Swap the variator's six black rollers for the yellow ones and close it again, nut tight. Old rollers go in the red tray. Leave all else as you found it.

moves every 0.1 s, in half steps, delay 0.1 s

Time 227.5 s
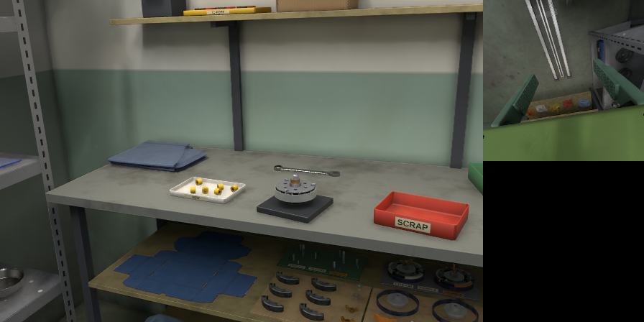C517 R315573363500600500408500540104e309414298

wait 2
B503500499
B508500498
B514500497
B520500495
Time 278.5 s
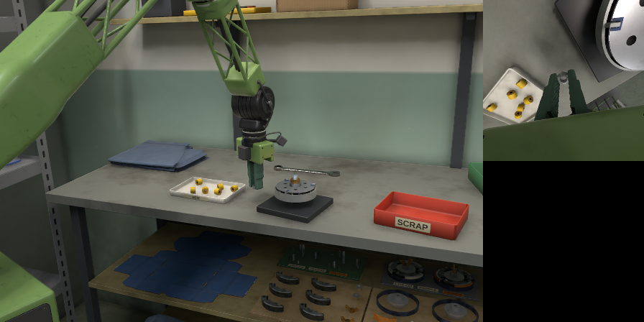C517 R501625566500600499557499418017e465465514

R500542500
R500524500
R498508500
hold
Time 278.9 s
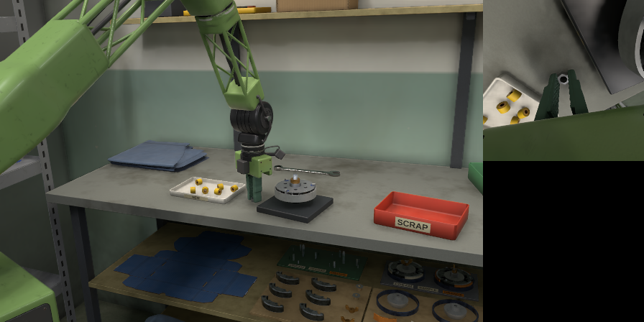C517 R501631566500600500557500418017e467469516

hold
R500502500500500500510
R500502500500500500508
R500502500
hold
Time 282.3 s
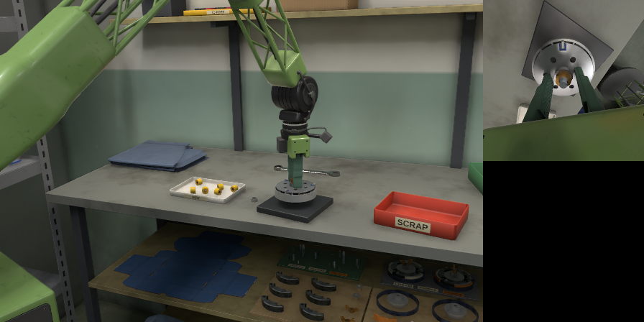C517 R528613550500600500516500401039e479460498

hold
R500500500500500500461
hold
hold
hold
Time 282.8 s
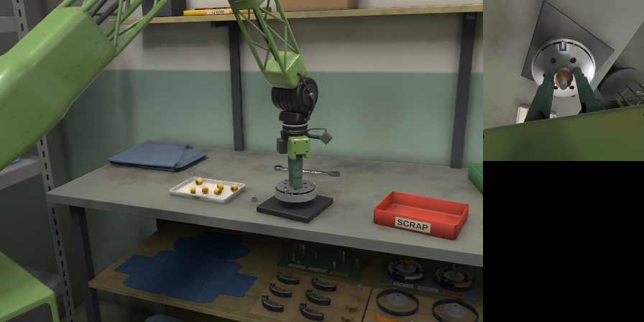C517 R528614550500600500516500401030e479460498

hold
hold
hold
hold
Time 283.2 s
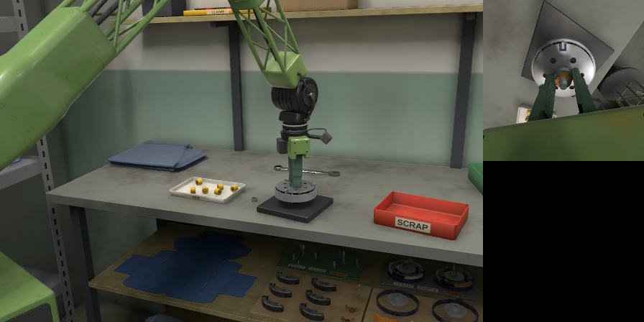C517 R528614550500600500516500401029e479460498

R500486500
R500468500
R500444500
R506434501500502500500
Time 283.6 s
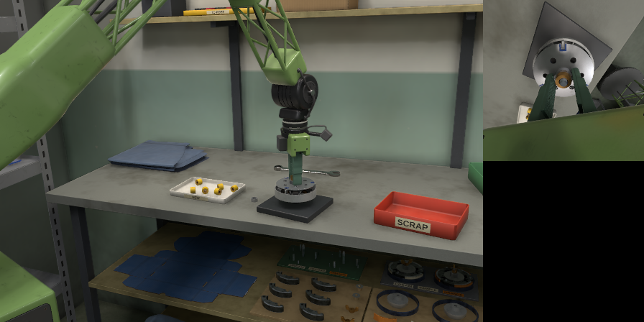C517 R528609550500600500516500401029e477456495

R526452505500508500500
R552482507498514500500
R575512513500518500500
R591526517500522500500
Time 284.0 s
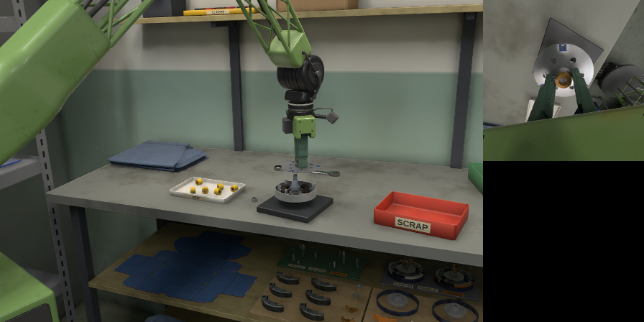C517 R536601552500600500508500400029e481457494

R597536515500524500500
R595540516500524498500
R591542515500524498500
R589546516500522498500
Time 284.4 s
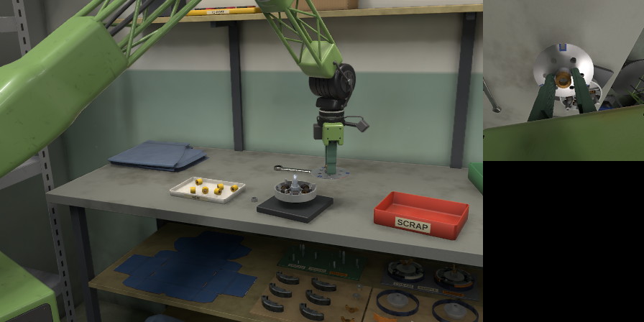C517 R557609555500600500490500400029e494473496

R581552514500520498500
R567556511502516499500
R538560506502510500500
R512560501500504500500
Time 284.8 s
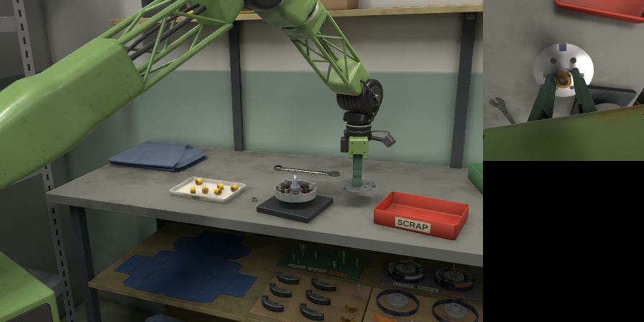C517 R573621558499600500476500403029e504490498

R500544500
R498524500
R498510500
hold
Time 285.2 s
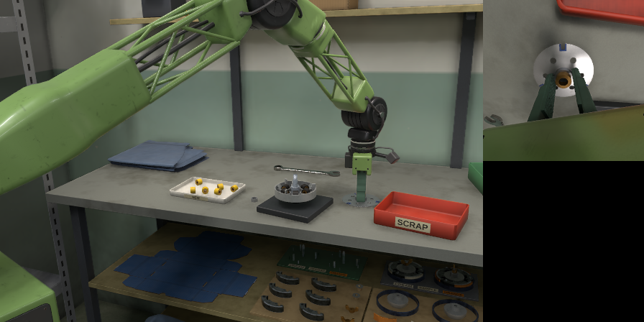C517 R574629558500600500476500403029e505494500

hold
R500502500500500500510
R500502500500500500509
hold
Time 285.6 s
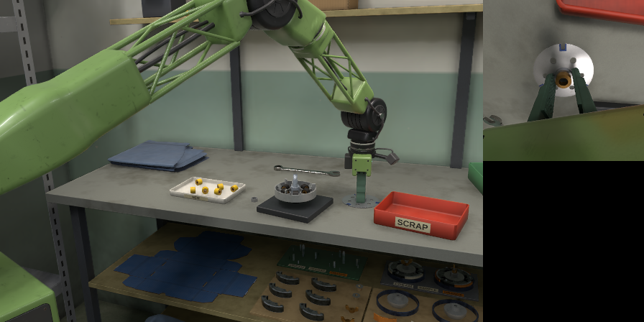C517 R574630558500600500476500403036e505494500

hold
R500494500
R500480500
R498462500
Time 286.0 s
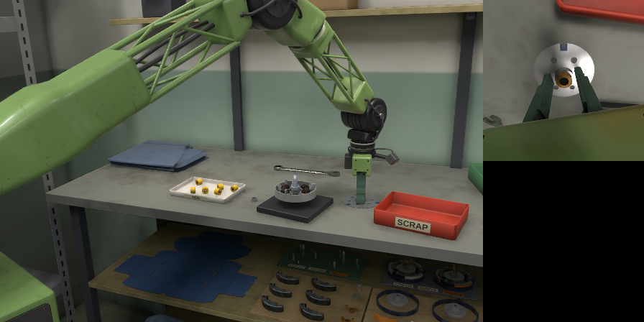C517 R574629558500600500476500403038e505493499

R494448499
R477444492500506500500
R449450483500514500500
R425458477500520500480
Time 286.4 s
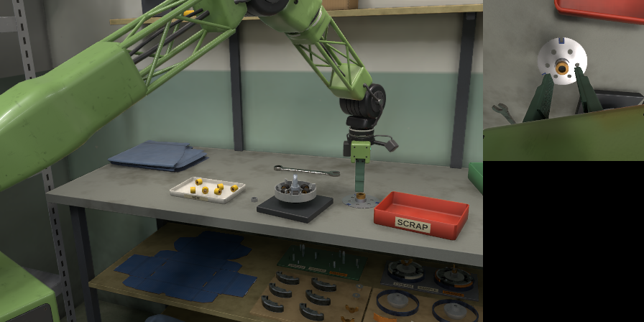C517 R570618557500600500472500404038e500481497

R416466474500522500500
R412474473500524500500
R410478471498524501500
R412484471498524501500
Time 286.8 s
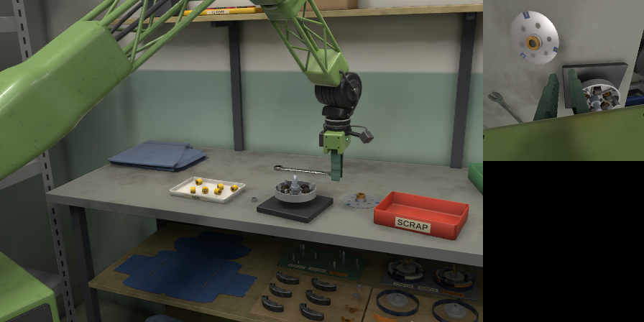C517 R551611551501600501456501410018e489465494

R418494475500522502500
R437506482500516502500
R466518489500508502500
R486520497500504500500
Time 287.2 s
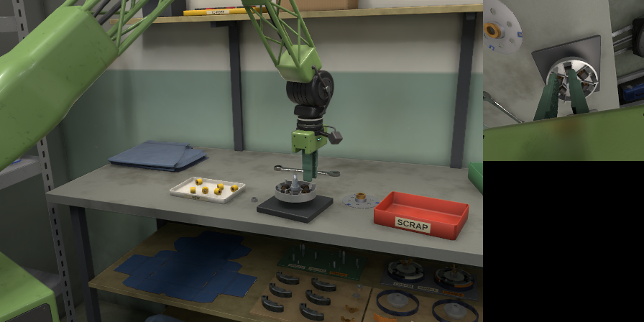C517 R535610546500600500444500417018e483459494

hold
hold
hold
hold
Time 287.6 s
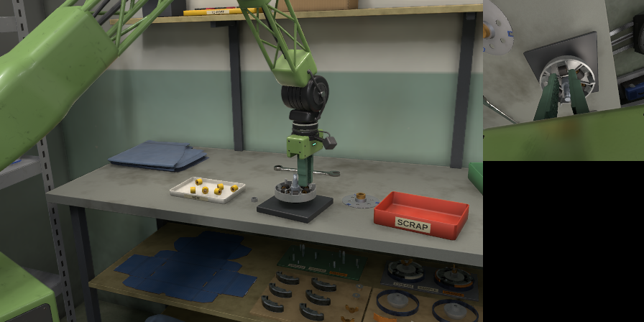C517 R535612546500600500443500418018e483459494

hold
R500510500
R500522500
R502526500
R500522500
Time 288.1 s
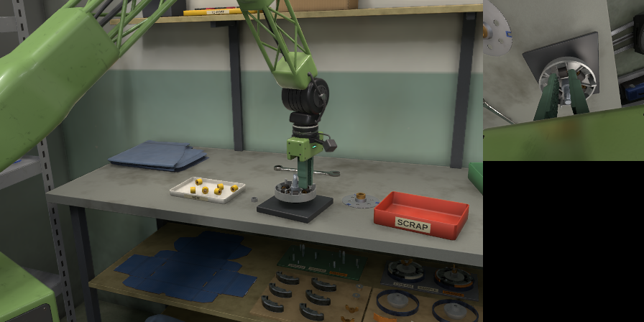C517 R535615546500600500443500418018e484462495

R500512500
R500504500
hold
R500500500500500500482
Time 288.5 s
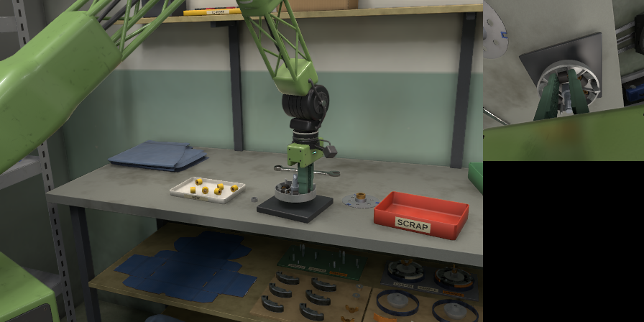C517 R535618546500600500443500418018e485463496

hold
R500502500
hold
hold
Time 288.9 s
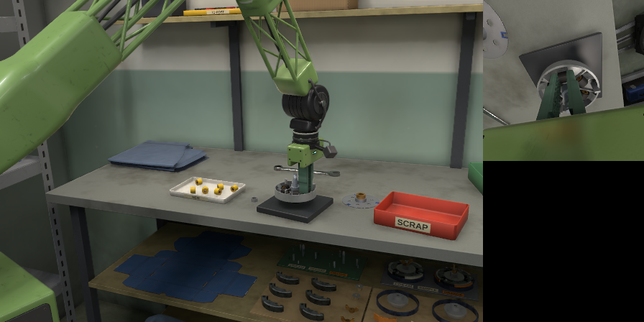C517 R535618546500600500443500418013e485463496

hold
hold
hold
R500486500
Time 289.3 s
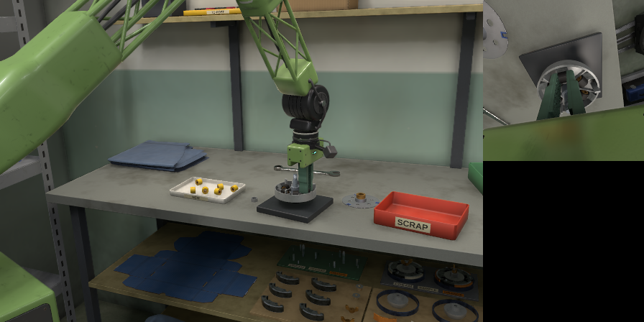C517 R535618546500600500443500418012e485463496

R500470500
R500448500
R504440499
R521452489500506500500
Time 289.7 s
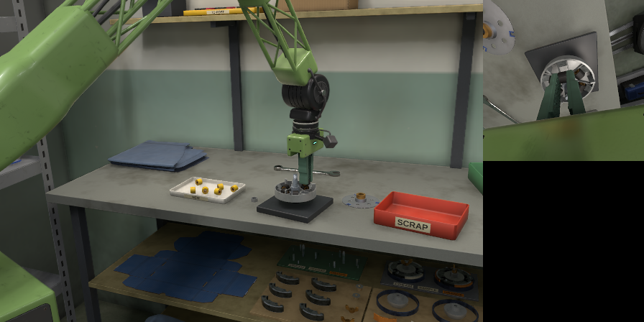C517 R535608546500600500443500418012e482457493

R544474480500514502500
R569496472500520502500
R583508466500524500500
R590516461500528498500
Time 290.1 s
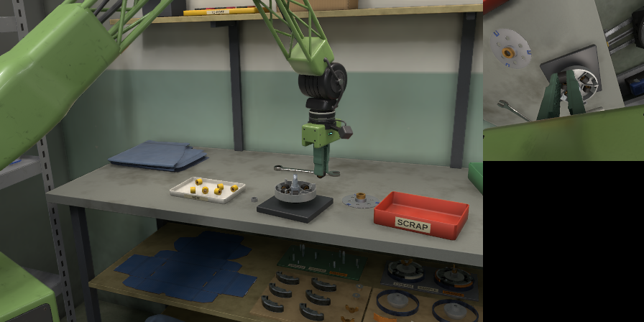C517 R549605540499600500432499427012e489459487

R590520461500528498500
R588524461500526500500
R588524463500526500500
R588528463500526498500
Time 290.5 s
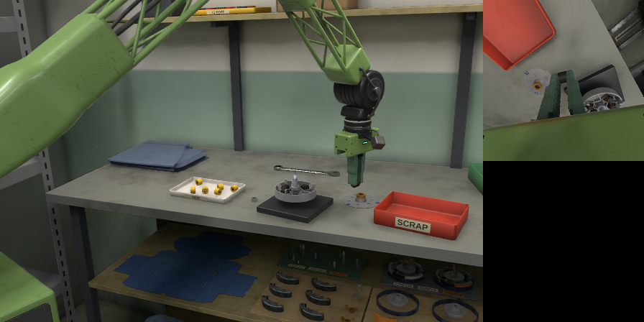C517 R569610532499600500418499443012e501468482

R586532464499524498500
R570538470500520500500
R551544478500516500500
R528552489
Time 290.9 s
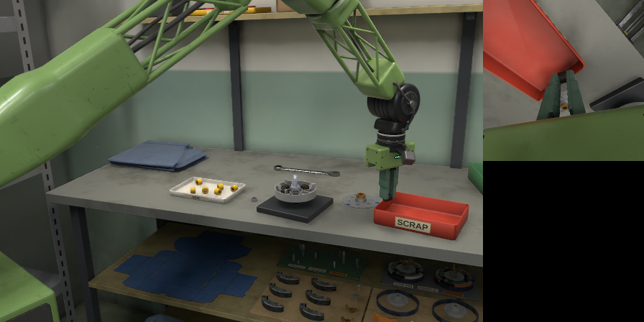C517 R584618525499600500410499457012e512479478

R509556498
R500542500
R498522500
R500508500
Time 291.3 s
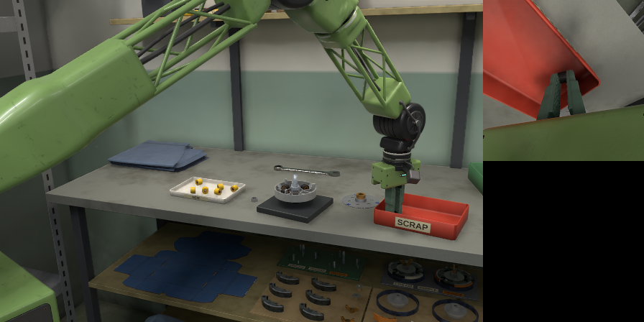C517 R586628525500600500410500457012e515485480

hold
hold
R500502500500502500510
R500502500500502500508
hold
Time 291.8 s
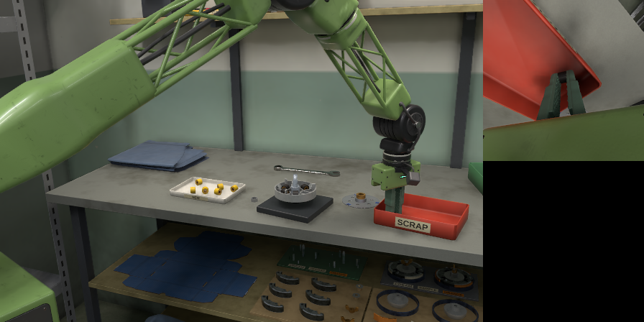C517 R586628525500600500409500458020e515485480

hold
R500496500
R500484500
R498470501
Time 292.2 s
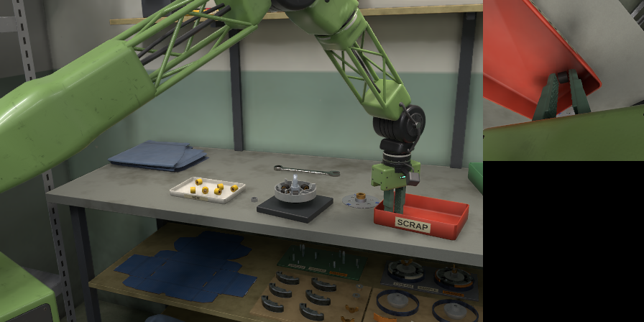C517 R586627525500600500409500458021e515484479

R491456504500502500500
R478452507500506500500
R448456516500512500500
R421466525500520500497
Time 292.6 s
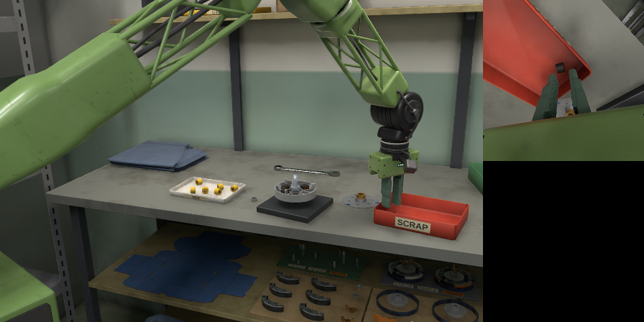C517 R582618526500600500408500461021e509476479

R410474531500524500500
R404480529500524500500
R403484531500526500500
R403486531500526502500
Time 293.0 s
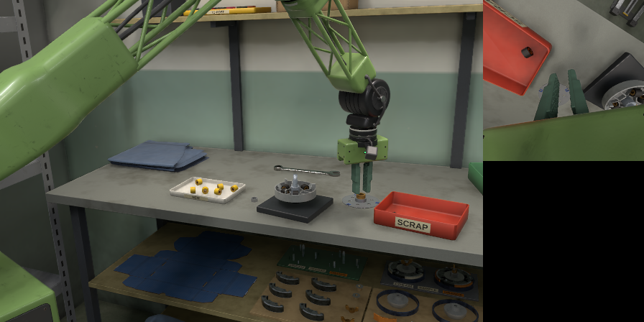C517 R561613532501600500402501478018e496464484

R401488531500524502500
R403490531500524500500
R405494532500524500500
R413502527500524502500
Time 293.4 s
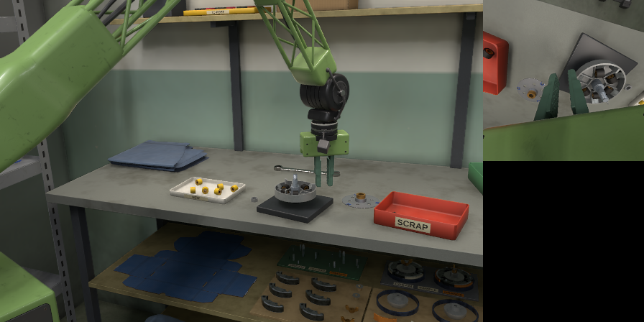C517 R539610539501600500400501497018e484457490

R437510519500516502500
R466514512500508502500
R486512505500504500500
hold
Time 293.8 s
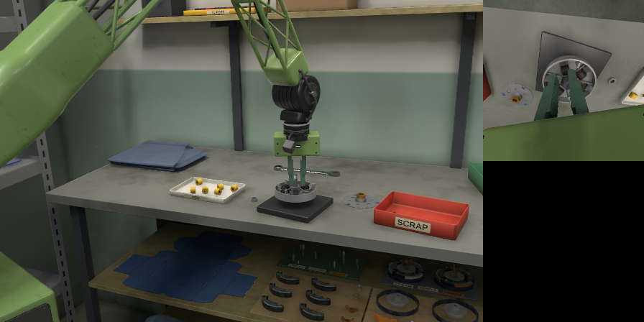C517 R528612542500600500400500508018e480456494

hold
hold
hold
hold
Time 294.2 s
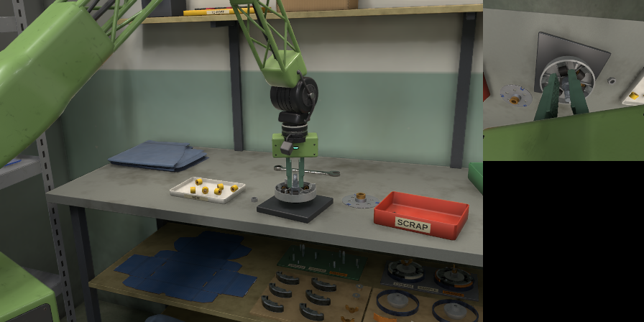C517 R528612542500600500400500509018e480456494

R500510500
R500520500
R500524500
R502530500
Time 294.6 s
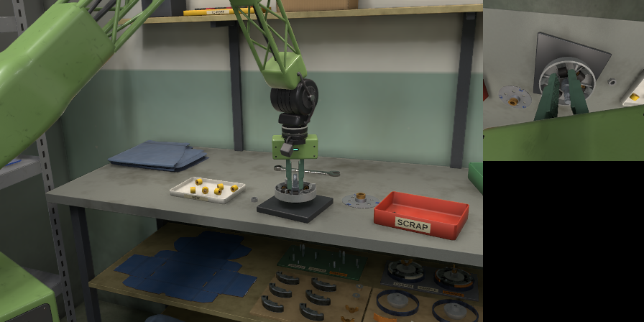C517 R527614542500600500400500508017e480457494

R502532500500500500500
R502534500500500498483
hold
hold
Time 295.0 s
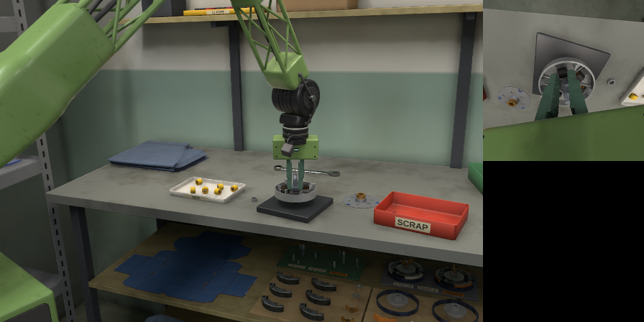C517 R526614542498600500400498508009e481458494

hold
hold
R500502500500500500500
hold
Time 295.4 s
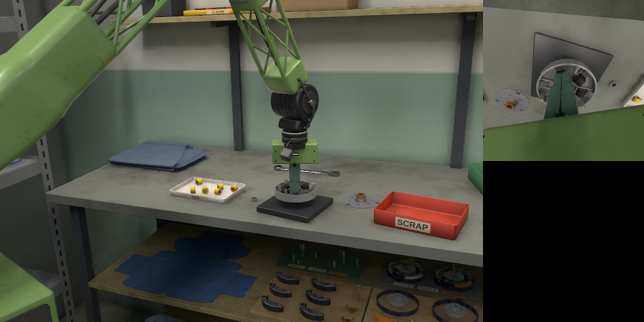C517 R527616543498600500400498509000e481459495

hold
R500502500500500498510
R500502500500500500500
R500502500500500500505
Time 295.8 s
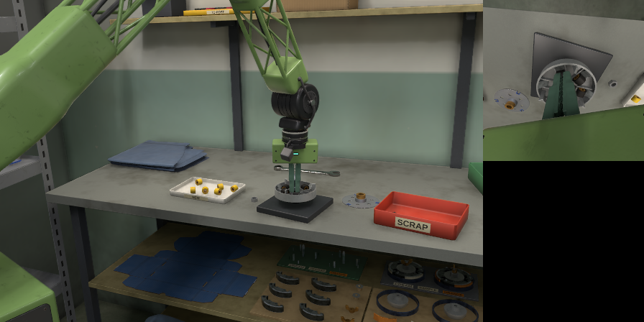C517 R527616543498600500400498509012e481459495

R502504499
hold
hold
R500494500498500500513
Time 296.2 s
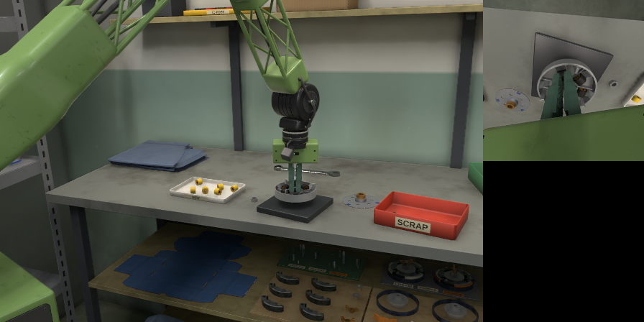C517 R527616542499600500400499509006e481459495

R502488500499500498500
R502490500
hold
hold
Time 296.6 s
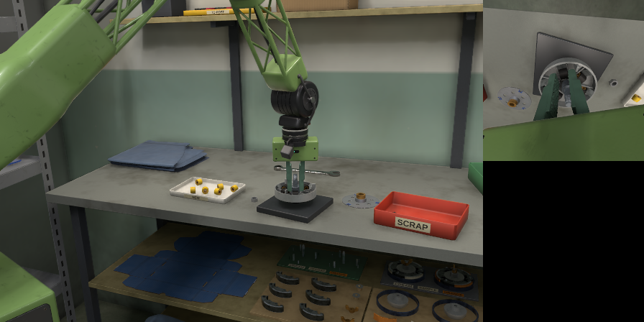C517 R528615542500600500400500509018e481458495

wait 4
R498500500
R499504498
R500512498
R500518500
R500514502
hold
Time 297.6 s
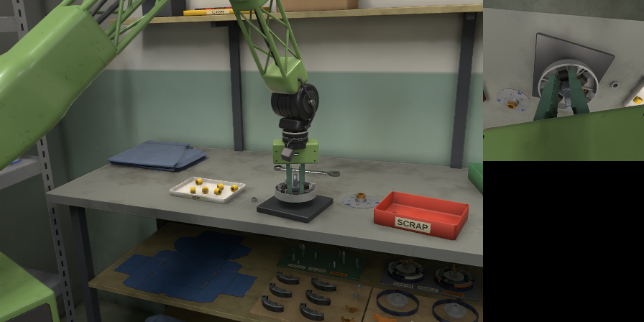C517 R528617542500600500400500509018e481459495

hold
R498502500500500500481
hold
R500500500
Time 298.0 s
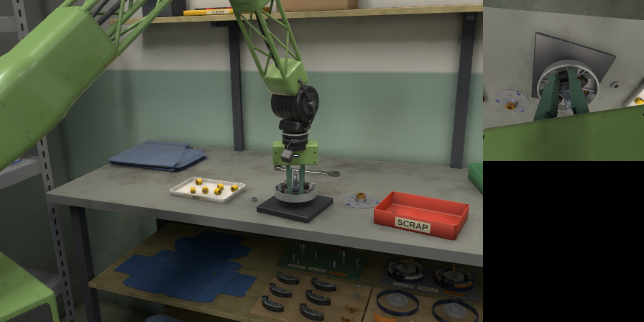C517 R527618542500600500400500509014e481459496

hold
hold
hold
hold
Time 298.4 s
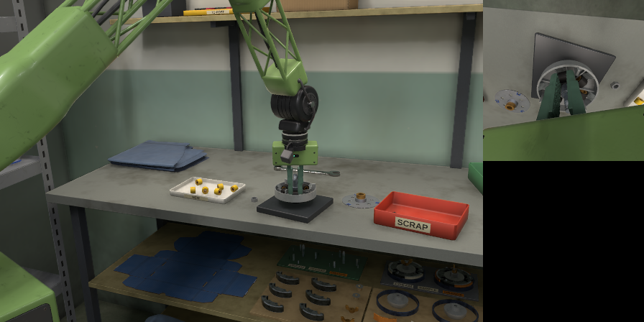C517 R527618542500600500400500509012e481459495

hold
R500484500
R500466500
R500448498
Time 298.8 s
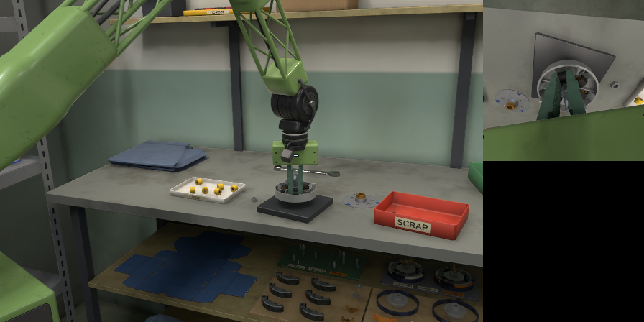C517 R528615542500600500400500509012e480457494

R507442498500502500500
R535458492500508500500
R563480487500514500500
R587502483500520502500
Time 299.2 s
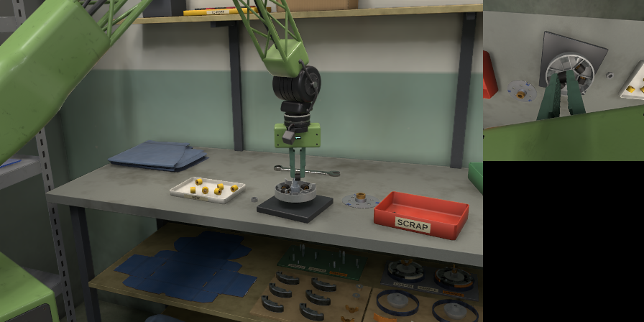C517 R533605541500600500401500513012e481454489

R598508480500524500500
R602516479500526498500
R601520478500524498500
R600522480500524500500
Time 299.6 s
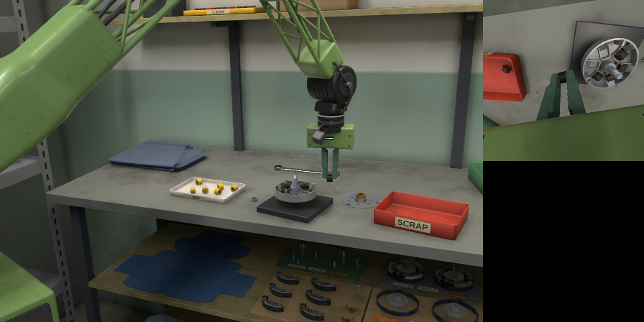C517 R554607537500600500405500531012e494463485

R600522480500524500500
R601526478500524498500
R598528480500524498500
R589536482500522498500
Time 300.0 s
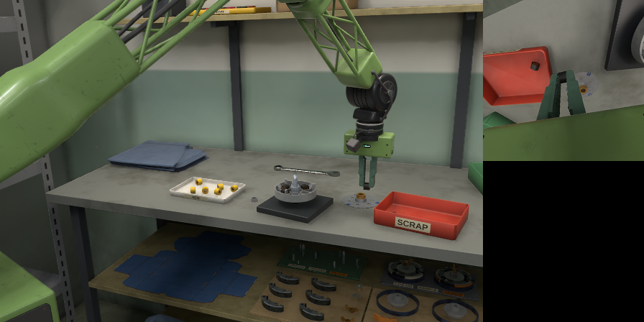C517 R577612532499600500412499548012e507476482

R574542484500518498500
R543550492500510498500
R515554498
R502542500
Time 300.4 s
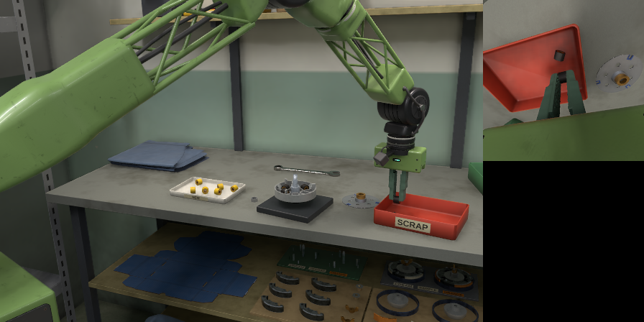C517 R590623530500600500418500557012e515488481

R500524500500500500500
R498512500
hold
hold
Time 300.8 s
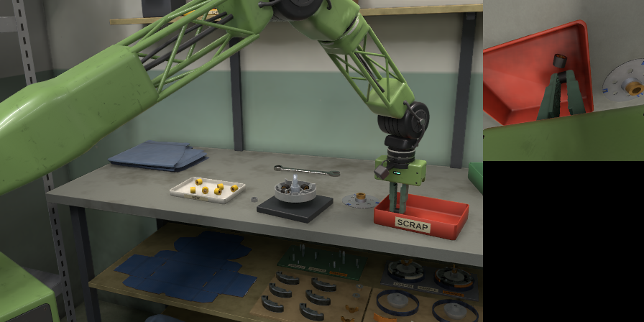C517 R590628530500600500418500557012e516490482

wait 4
R500500502
hold
hold
hold
R500498500500500500510
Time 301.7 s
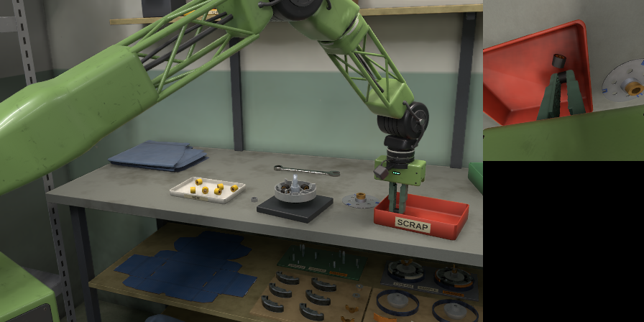C517 R590628530500600500418500557012e516490482

R500498500500500500506
hold
hold
R500494500
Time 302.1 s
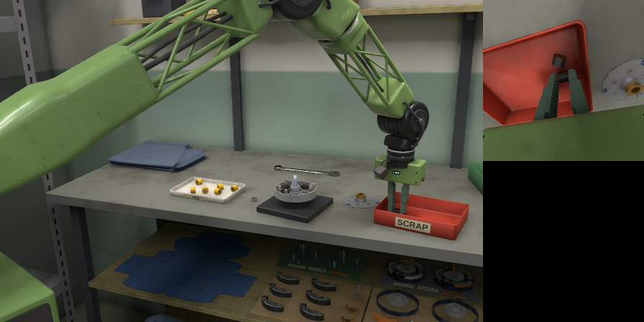C517 R590627530500600500418500557019e516490482

R500480500
R494464500500502500500
R484456504500504500500
R465456516500510500500
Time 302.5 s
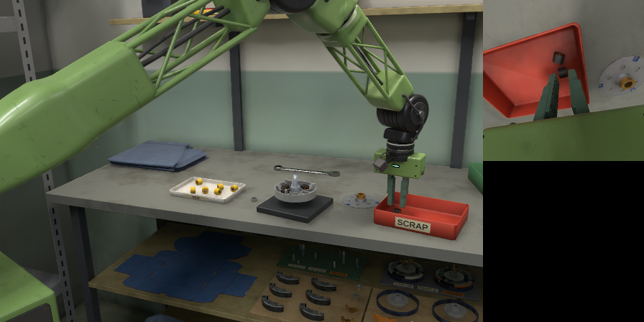C517 R588620531500600500419500558019e513484481

R439462530500518500500
R418472539500522500500
R409478541500524500500
R410482539500524500500
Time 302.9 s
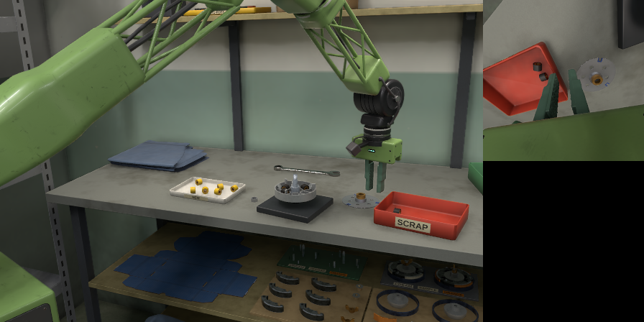C517 R572614538500600500429500570019e503474486

R410484539500524502500
R409488541500526502500
R409490541500526500500
R411492541500524500500
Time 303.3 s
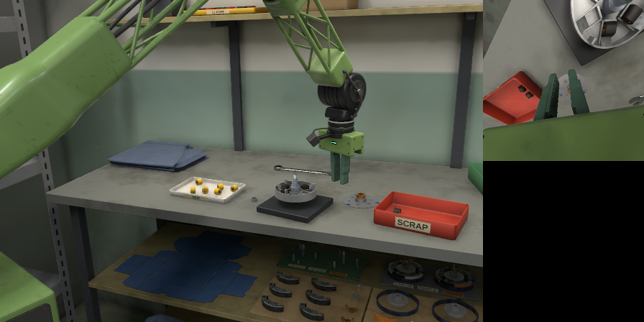C517 R551611547500600500444500583019e491466492

R413496540500524502500
R430504532500520502500
R456510520500512500500
R479510509500506500500
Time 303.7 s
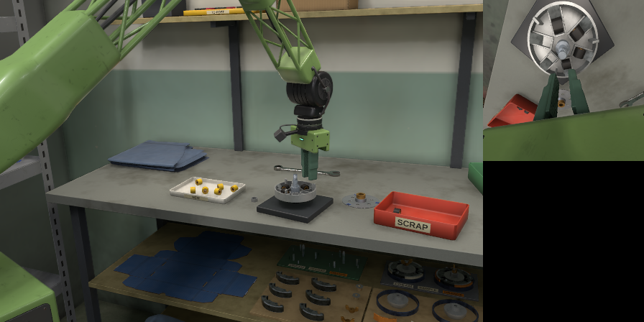C517 R536611553500600500457500590019e482462498

R493506504
hold
hold
hold
R500510498
